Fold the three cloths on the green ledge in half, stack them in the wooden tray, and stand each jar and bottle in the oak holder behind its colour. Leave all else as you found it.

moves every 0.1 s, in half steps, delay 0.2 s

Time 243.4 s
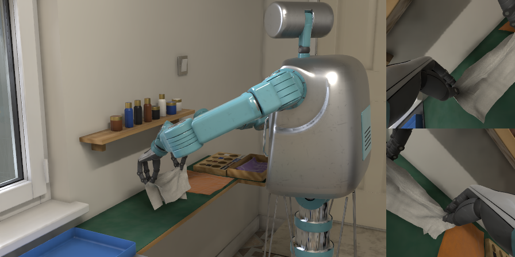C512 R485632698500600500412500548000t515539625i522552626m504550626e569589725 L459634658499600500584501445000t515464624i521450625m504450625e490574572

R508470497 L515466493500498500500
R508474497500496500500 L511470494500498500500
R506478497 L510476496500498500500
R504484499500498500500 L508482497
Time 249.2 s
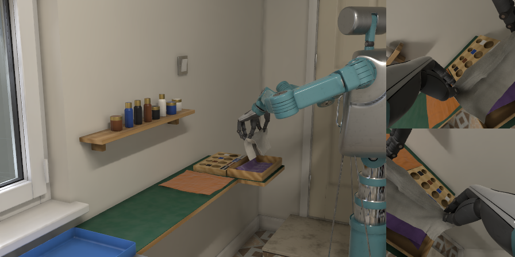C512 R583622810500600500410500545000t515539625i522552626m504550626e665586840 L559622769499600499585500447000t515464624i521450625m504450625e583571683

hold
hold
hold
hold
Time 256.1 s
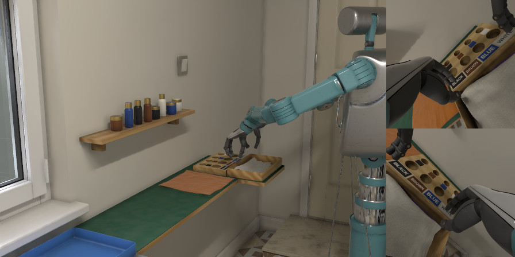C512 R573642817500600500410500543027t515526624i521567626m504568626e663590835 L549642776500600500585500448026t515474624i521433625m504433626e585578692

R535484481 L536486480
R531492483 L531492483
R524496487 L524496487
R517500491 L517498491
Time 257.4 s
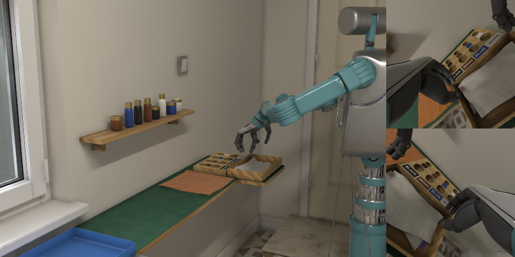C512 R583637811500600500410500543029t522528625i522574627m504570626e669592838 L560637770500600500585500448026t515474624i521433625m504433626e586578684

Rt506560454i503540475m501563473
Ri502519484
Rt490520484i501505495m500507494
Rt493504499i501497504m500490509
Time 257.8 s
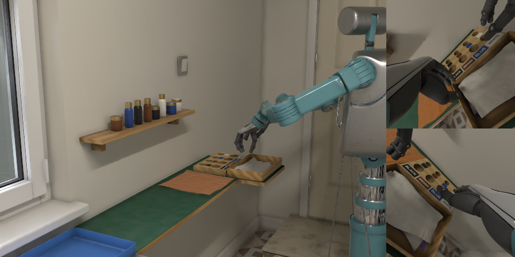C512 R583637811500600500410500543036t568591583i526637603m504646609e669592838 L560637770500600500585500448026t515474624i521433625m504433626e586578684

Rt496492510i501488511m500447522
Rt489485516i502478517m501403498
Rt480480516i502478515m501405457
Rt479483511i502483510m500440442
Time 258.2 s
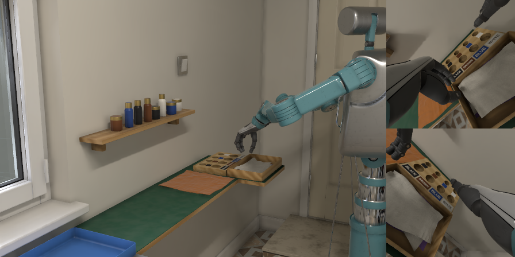C512 R583637811500600500410500543013t556599581i527633608m505620624e669592838 L560637770500600500585500448026t515474624i521433625m504433626e586578684

Rt485491504i500488505
Rt492497499m500498485
Rt498497502m500500493
Rt499497501m500501495
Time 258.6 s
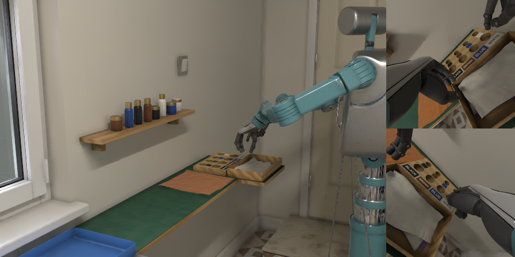C512 R583637811500600500410500543000t534580594i529611621m505539570e669592838 L560637770500600500585500448026t515474624i521433625m504433626e586578684

R504500499500502497500m500501496
R511500497499502496500t500499500
R517500494498502493500e500496506
R523502494498502490500
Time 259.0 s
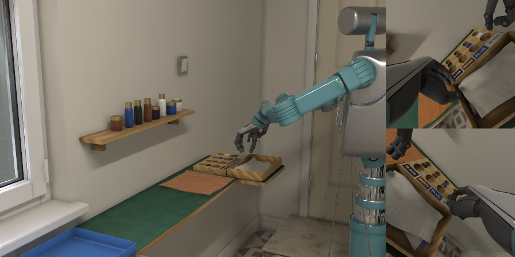C512 R584637811501600500410501544000t533578595i529609621m505540564e669592838 L560637770500600500585500448026t515474624i521433625m504433626e586578684

R528504491496504487500
R534508488496504485500
R538510487495504482500
R539512485494504480500
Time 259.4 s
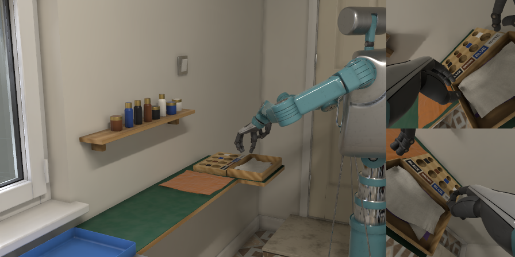C512 R589638809509600497411509545000t533578594i529609621m505540564e669592839 L560637770500600500585500448026t515474624i521433625m504433626e586578684

R539516482494504477500
R539518482494504477500
R539520482494504477500
R537520483494504477500
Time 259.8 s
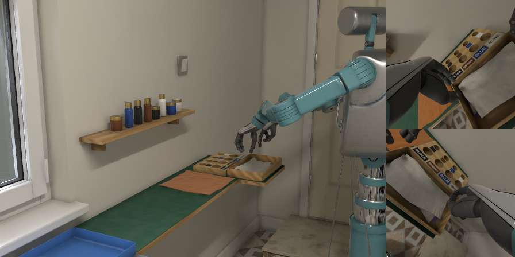C512 R598640805524597493415524547000t533578594i529609621m505540564e670594837 L560637770500600500585500448026t515474624i521433625m504433626e586578684

R534522483494502477500
R529524481495502479500
R525530483498502482500
R521536487497500486500
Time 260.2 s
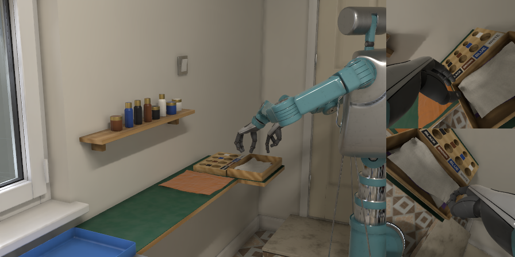C512 R607645802539591488422539548000t533578594i529609621m505540564e669596834 L560637770500600500585500448026t515474624i521433625m504433626e586578684

R513536493e503504494
R504532499
R500526500
R500520500
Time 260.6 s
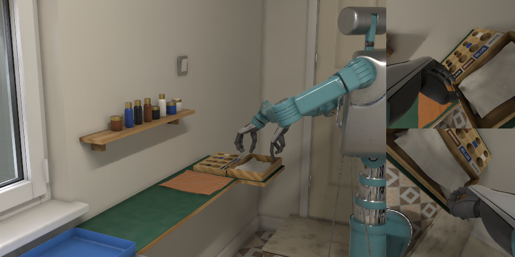C512 R611652799546588487425547547000t533578594i529609621m505540564e670597832 L560637770500600500585500448026t515474624i521433625m504433626e586578684

R500510500
hold
hold
R500500500
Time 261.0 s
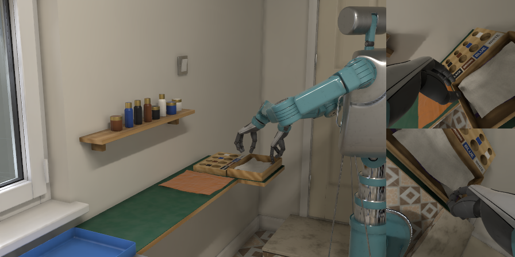C512 R611655799546588487425546547000t533578594i529609621m505540564e670598832 L560637770500600500585500448026t515474624i521433625m504433626e586578684

R500502500
R500506500
R500508500501500499500
R500508500
R500506500
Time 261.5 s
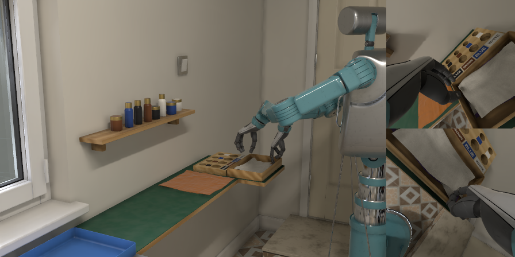C512 R611656799546588487425547547000t533578594i529609621m505540564e670598831 L560637770500600500585500448026t515474624i521433625m504433626e586578684

R500506500
R500508500
R501508501
R500500500i501501500
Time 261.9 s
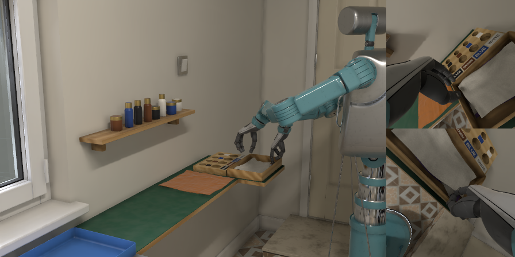C512 R610657799546588487425546548000t533578594i528609621m505540564e670598831 L560637770500600500585500448026t515474624i521433625m504433626e586578684

Ri501502500
Ri501502500
Ri501502500
hold
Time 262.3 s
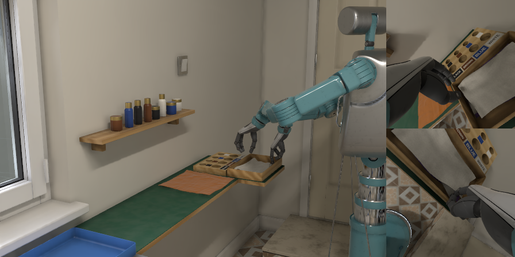C512 R610657799546588487425546548000t533578594i528609622m505540564e670598831 L560637770500600500585500448026t515474624i521433625m504433626e586578684

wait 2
R501500501i501502499
R501500504
R503502506
R502502507
R503500508
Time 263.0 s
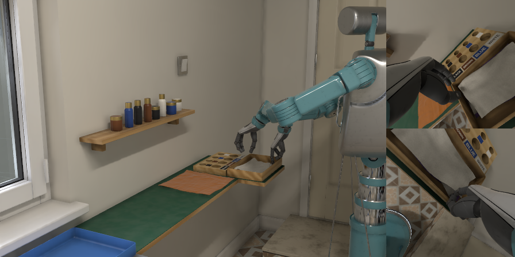C512 R611657800546588487425546548000t533578594i529611621m505540564e670598831 L560637770500600500585500448026t515474624i521433625m504433626e586578684

R504500510
R504502510i500500499
R503502508
R503500508
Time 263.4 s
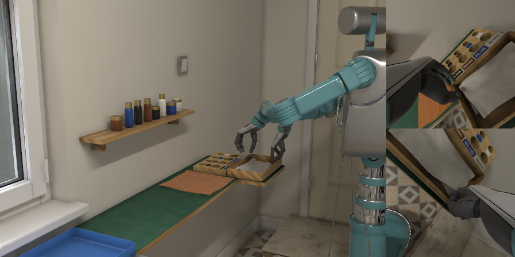C512 R611657802546588487425546548000t533578594i530611621m505540564e671598832 L560637770500600500585500448026t515474624i521433625m504433626e586578684

R503500508i499500500
R502500507
hold
R501500501i499499501
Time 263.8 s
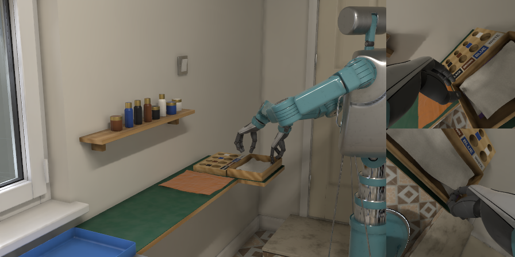C512 R612657803546588487425546548000t533578594i529611621m505540564e672598833 L560637770500600500585500448026t515474624i521433625m504433626e586578684

hold
R500502500
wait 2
R500494500
R501488501
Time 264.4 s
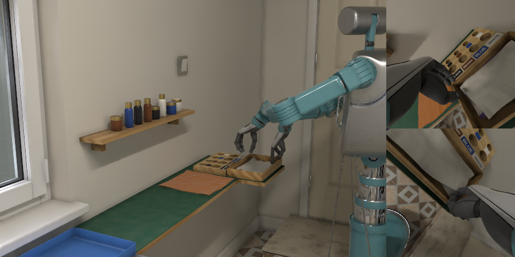C512 R612657803546588487425546548000t533578594i528610621m505540564e672598834 L560637770500600500585500448026t515474624i521433625m504433626e586578684

R501480501
R500474503497500500500
R495480511
R489490520
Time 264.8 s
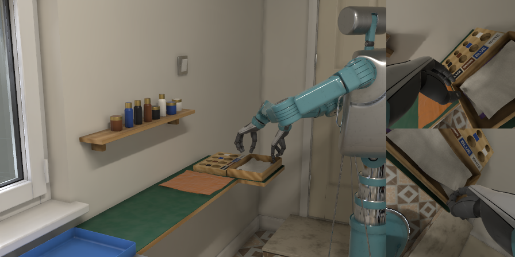C512 R612653804546588487425547547000t533578594i528610621m505540564e672597835 L560637770500600500585500448026t515474624i521433625m504433626e586578684

R485498521
R482502521
R485504516
R490508510
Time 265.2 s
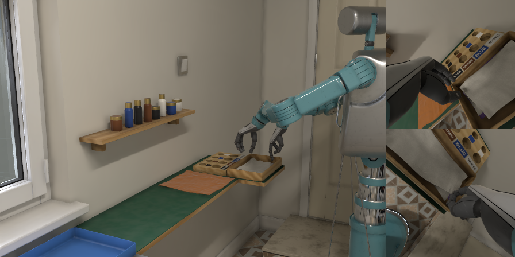C512 R609652808547587486425547547000t533578594i528610621m505540564e671596836 L560637770500600500585500448026t515474624i521433625m504433626e586578684

R496506504
hold
hold
R496502504
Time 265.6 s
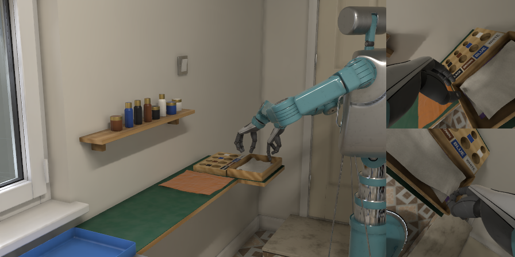C512 R608653809546588486425547547000t533578594i528610621m505540564e670595836 L560637770500600500585500448026t515474624i521433625m504433626e586578684

R494502509
R492504509503500500500
R494508506
R497510503
R500512503
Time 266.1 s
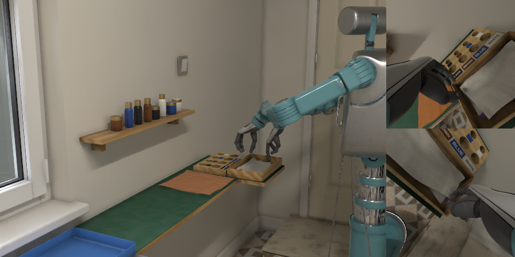C512 R606654811547588487425546548000t533578594i528610621m505540564e669595835 L560637770500600500585500448026t515474624i521433625m504433626e586578684

R500508500
hold
hold
hold
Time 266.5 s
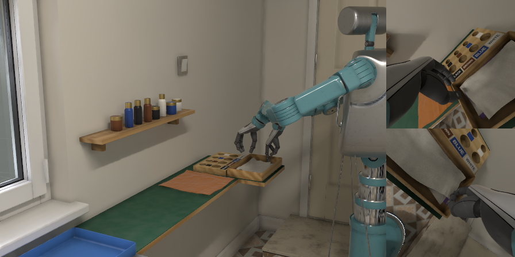C512 R606656811546588488425546548000t533578594i528610621m505540564e669595835 L560637770500600500585500448026t515474624i521433625m504433626e586578684

hold
R501502499
R503502497
R506500497
R507500496
R506500494
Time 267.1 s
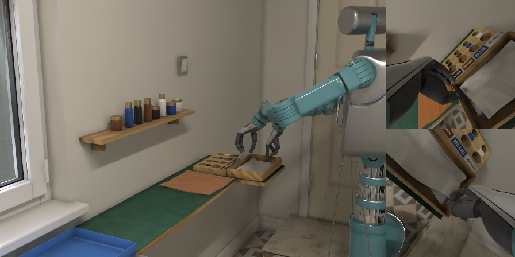C512 R607656811546588488425546548000t533578594i528610621m505540564e670596835 L560637770500600500585500448026t515474624i521433625m504433626e586578684

R506500494
R506500494497500500500
R507500496
R504500496
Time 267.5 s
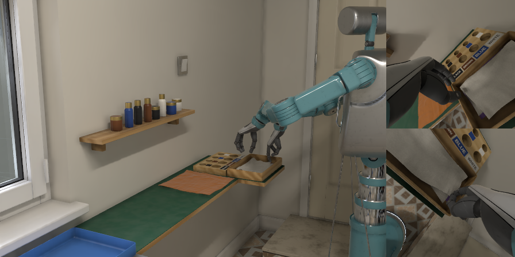C512 R608656809546588487425547547000t533578594i528610621m505540564e671596835 L560637770500600500585500448026t515474624i521433625m504433626e586578684

R504500496
hold
hold
hold
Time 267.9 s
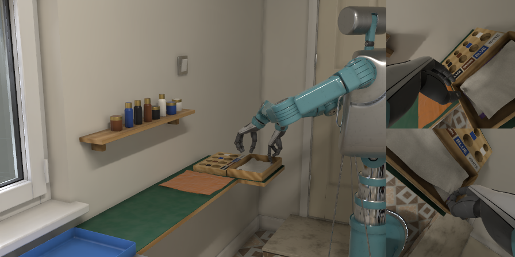C512 R609656809546588486425547547000t533578594i528610621m505540564e672597835 L560637770500600500585500448026t515474624i521433625m504433626e586578684

R500496500
R499492501
R496488504
R494488509503502500500
R492492511
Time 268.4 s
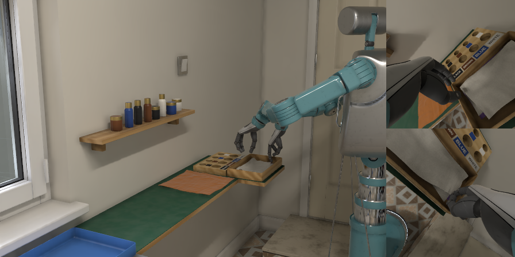C512 R609655809546588486425547547000t533578594i528610621m505540564e671596835 L560637770500600500585500448026t515474624i521433625m504433626e586578684

R489500511500500500500
R492508509
R496514504
R497514500
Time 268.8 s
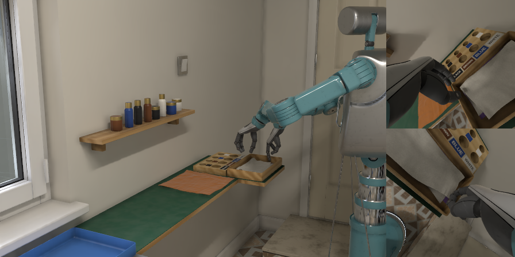C512 R607654811546588487426547548000t533578594i528610621m505540564e670595835 L560637770500600500585500448026t515474624i521433625m504433626e586578684

R500512500
hold
hold
hold
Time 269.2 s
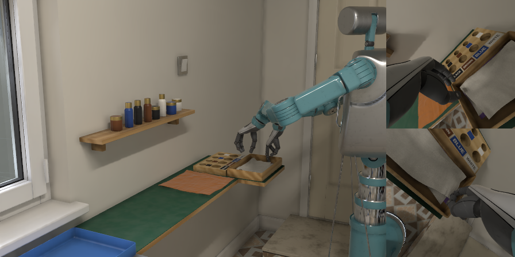C512 R607657811546588487426547548000t533578594i528610621m505540564e670596835 L560637770500600500585500448026t515474624i521433625m504433626e586578684

hold
R501500499
R503500497
R504502496
R506502494
R507500493
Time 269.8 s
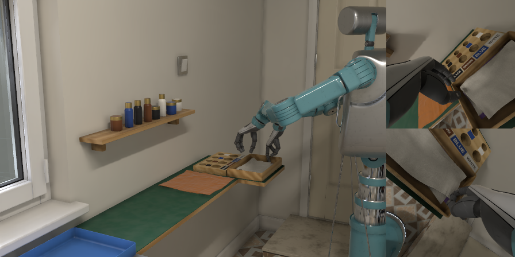C512 R607657811546588487425547548000t533578594i528610621m505540564e671596835 L560637770500600500585500448026t515474624i521433625m504433626e586578684

R507500493
R506500494
R506500494
R506500494
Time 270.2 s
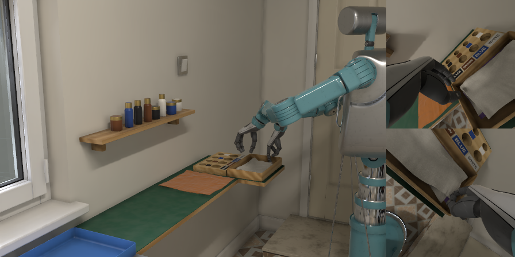C512 R608657810546588487425546548000t533578594i528610621m505540564e671597835 L560637770500600500585500448026t515474624i521433625m504433626e586578684

hold
R501502499
hold
R501500499
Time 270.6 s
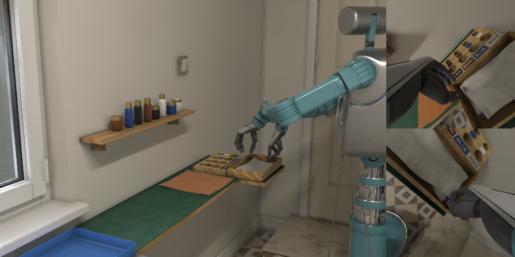C512 R609657809546588487425546548000t533578594i528610621m505540564e672597835 L560637770500600500585500448026t515474624i521433625m504433626e586578684

hold
Ri501500500
hold
hold
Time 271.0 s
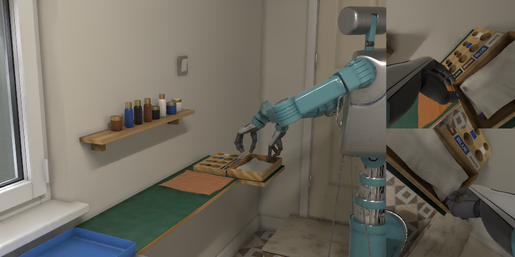C512 R610657809546588487425546548000t533578594i529610621m505540564e672597835 L560637770500600500585500448026t515474624i521433625m504433626e586578684

R501500499
R504500496
R506500494500498500500
R506500494
R506500497
R506500497
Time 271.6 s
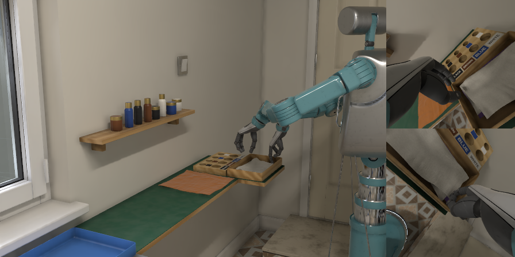C512 R610657808546588487425546547000t533578594i529610621m505540564e672598835 L560637770500600500585500448026t515474624i521433625m504433626e586578684

R506500497
R504500496
R503500497
hold
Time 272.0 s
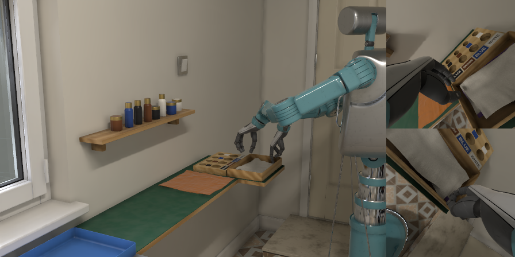C512 R612657807546588487425546547000t533578594i529610621m505540564e673598835 L560637770500600500585500448026t515474624i521433625m504433626e586578684

hold
R500492500e496492507
R500484500
R500474500499500499500
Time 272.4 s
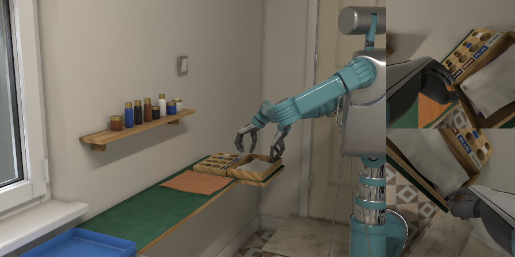C512 R612656807546588487425546547000t533578594i529610621m505540564e673597835 L560637770500600500585500448026t515474624i521433625m504433626e586578684

R500466500
R499456499
R493452499501500501500
R480452500503500508500
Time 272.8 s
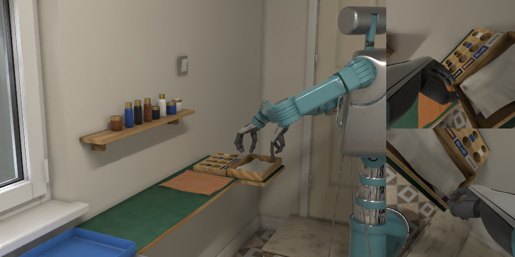C512 R612649807547587487425547547000t533578594i529610621m505540564e672596837 L560637770500600500585500448026t515474624i521433625m504433626e586578684

R470458499503498517500
R465468502503498523500
R462476505505498524500
R459484505507498524500
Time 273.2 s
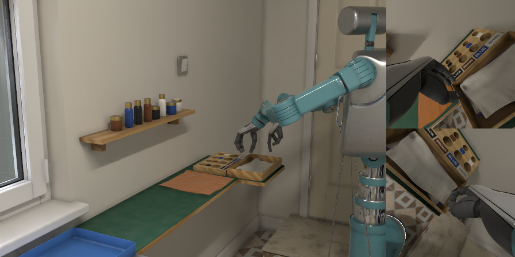C512 R606640807537592489420538547000t533578594i529610621m505540564e670593838 L560637770500600500585500448026t515474624i521433625m504433626e586578684

R459490505507498524500
R456492508506498525500
R456494511506500525500
R459496513507500521500
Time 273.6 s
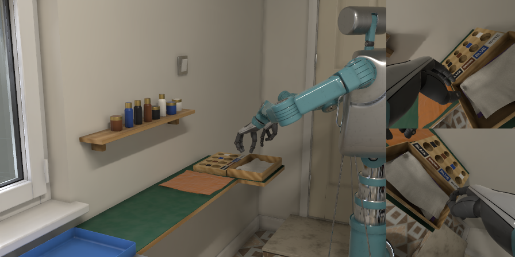C512 R596638808520598494414520547000t533578594i529610621m505540564e670593838 L560637770500600500585500448026t515474624i521433625m504433626e586578684

R463498512505500518500
R466498512504500515500
R472498512504500513500
R480498509503500511500e499494504
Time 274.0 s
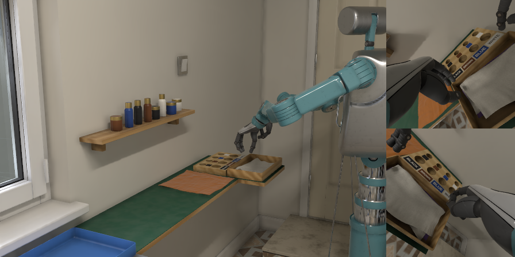C512 R587637811506600498413507548000t533578594i529610621m505540564e669593838 L560637770500600500585500448026t515474624i521433625m504433626e586578684

R486500506503500508500
hold
R497500500
hold
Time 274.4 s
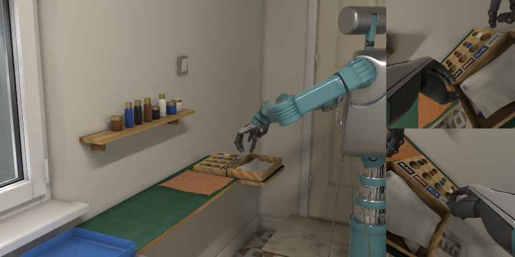C512 R584637812501600500412501548000t533578594i529610621m505540564e669592838 L560637770500600500585500448026t515474624i521433625m504433626e586578684

hold
Ri499500500
Rt499493508i498500500m500499504
Rt497472524i496498502m500500523
Rt491444532i494496503m499526553
Rt485422522i494496502m499559556
Rt487442510
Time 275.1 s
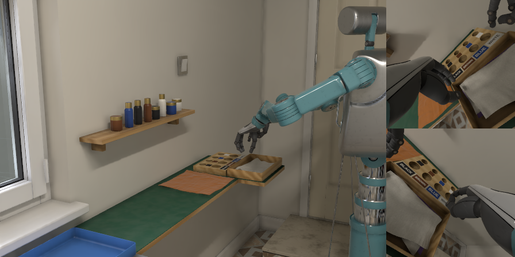C512 R584637812501600500412501548000t532565609i527610622m505538577e669592838 L560637770500600500585500448026t515474624i521433625m504433626e586578684

Rt490459497m500540511
Rt495480496i499500500m500521500
Rm500512499
hold
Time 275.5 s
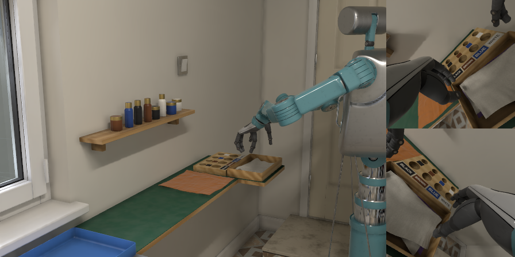C512 R584637812501600500412501548090t517496625i521606624m504596626e669592838 L560637770500600500585500448026t515474624i521433625m504433626e586578684

B501501500
B503507500
B507517500
B512527501
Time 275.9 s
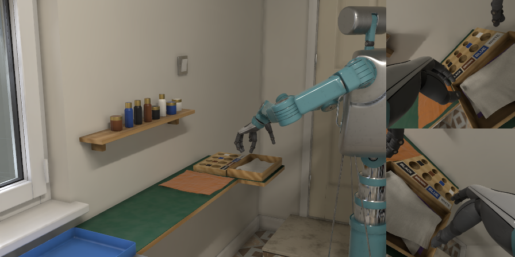C512 R584637812500600500412501548096t516488623i521606624m504606625e668592837 L559637770500600500585500448026t515474624i521433625m504433626e585578683

B517536501
B520544501
B523550501
B525555501
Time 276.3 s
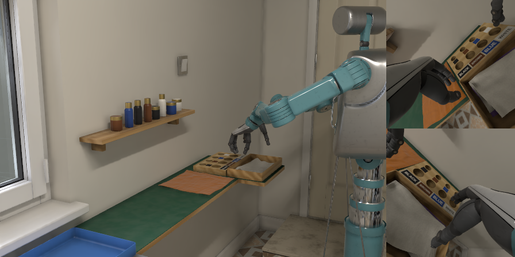C512 R572637803500600500412500548096t516488623i521606624m504606625e654592827 L548637761499600500585500448026t515474624i521433625m504433626e571578673

B526558501
B526558501
B526557501
R501500501 B525554501
